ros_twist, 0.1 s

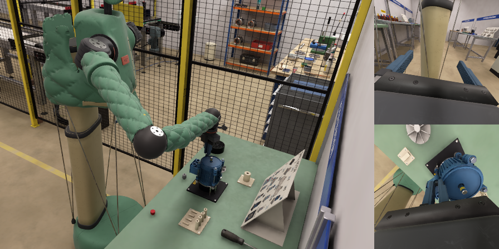R 629 -153 190, 0 0 -100, 73 -69 0, 10. L -27 354 -4, -38 -92 4, -92 37 -11, 110. Base. Camera 656 -1449 1036, -10 88 -47, 99 15 7

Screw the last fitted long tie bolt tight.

right_twist: {linear: {x: 0.000, y: 0.000, z: 0.000}, angular: {x: -0.01, y: 0.00, z: -2.15}}
right_gripper: {position: 0.000}
left_twist: {linear: {x: 0.000, y: 0.000, z: 0.000}, angular: {x: 0.00, y: 0.00, z: 0.00}}
left_gripper: {position: 0.110}
cmd_vel: {linear: {x: 0.000, y: 0.000}, angular: {z: 0.00}}
